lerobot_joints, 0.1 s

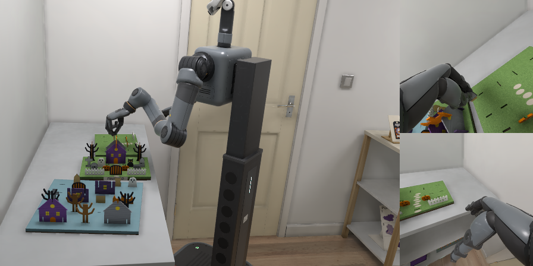R joints 26 72 -59 114 -135 27 -108, 430 -110 77, -10 52 -85, 99 2 -10, 96, tips 17 -13 122, 29 106 123, 6 107 125, -18 107 121. L joints -7 28 -28 123 -19 -93 76, 454 272 121, 5 5 -100, -70 -71 -7, 0, tips 17 -39 123, 24 -52 125, 6 -51 125, -13 -42 57. Torso joints 808. Base. Camera -810 1639 764, 47 -82 -32, -85 -52 9
{"right_j1.pos": 25.9, "right_j2.pos": 71.6, "right_j3.pos": -59.0, "right_j4.pos": 114.3, "right_j5.pos": -135.0, "right_j6.pos": 26.9, "right_j7.pos": -107.7, "right_grip.pos": 100, "right_thumb_x.pos": 16.9, "right_thumb_y.pos": -12.7, "right_thumb_z.pos": 121.9, "right_index_x.pos": 29.1, "right_index_y.pos": 106.0, "right_index_z.pos": 123.5, "right_middle_x.pos": 5.6, "right_middle_y.pos": 107.0, "right_middle_z.pos": 124.6, "right_ring_x.pos": -18.0, "right_ring_y.pos": 106.8, "right_ring_z.pos": 121.1, "left_j1.pos": -7.4, "left_j2.pos": 28.1, "left_j3.pos": -28.0, "left_j4.pos": 122.7, "left_j5.pos": -19.2, "left_j6.pos": -92.9, "left_j7.pos": 76.4, "left_grip.pos": 0, "left_thumb_x.pos": 16.9, "left_thumb_y.pos": -38.5, "left_thumb_z.pos": 122.7, "left_index_x.pos": 23.9, "left_index_y.pos": -52.2, "left_index_z.pos": 124.9, "left_middle_x.pos": 5.6, "left_middle_y.pos": -51.2, "left_middle_z.pos": 124.5, "left_ring_x.pos": -13.5, "left_ring_y.pos": -42.0, "left_ring_z.pos": 56.8, "t1.pos": 807.6, "forward.pos": 0.0, "left.pos": 0.0, "turn_left.pos": 0.0}

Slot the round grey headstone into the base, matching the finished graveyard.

{"right_j1.pos": 26.0, "right_j2.pos": 71.7, "right_j3.pos": -59.0, "right_j4.pos": 114.4, "right_j5.pos": -134.9, "right_j6.pos": 26.9, "right_j7.pos": -107.7, "right_grip.pos": 100, "right_thumb_x.pos": 16.8, "right_thumb_y.pos": -12.7, "right_thumb_z.pos": 121.9, "right_index_x.pos": 29.1, "right_index_y.pos": 105.9, "right_index_z.pos": 123.5, "right_middle_x.pos": 5.6, "right_middle_y.pos": 107.0, "right_middle_z.pos": 124.6, "right_ring_x.pos": -18.0, "right_ring_y.pos": 106.8, "right_ring_z.pos": 121.1, "left_j1.pos": -9.2, "left_j2.pos": 26.1, "left_j3.pos": -35.2, "left_j4.pos": 123.0, "left_j5.pos": -24.5, "left_j6.pos": -93.2, "left_j7.pos": 79.7, "left_grip.pos": 0, "left_thumb_x.pos": 20.6, "left_thumb_y.pos": -65.0, "left_thumb_z.pos": 110.0, "left_index_x.pos": 22.9, "left_index_y.pos": -36.2, "left_index_z.pos": 117.8, "left_middle_x.pos": 5.6, "left_middle_y.pos": -36.9, "left_middle_z.pos": 116.6, "left_ring_x.pos": -13.2, "left_ring_y.pos": -41.2, "left_ring_z.pos": 57.2, "t1.pos": 807.1, "forward.pos": 0.0, "left.pos": 0.0, "turn_left.pos": 0.0}
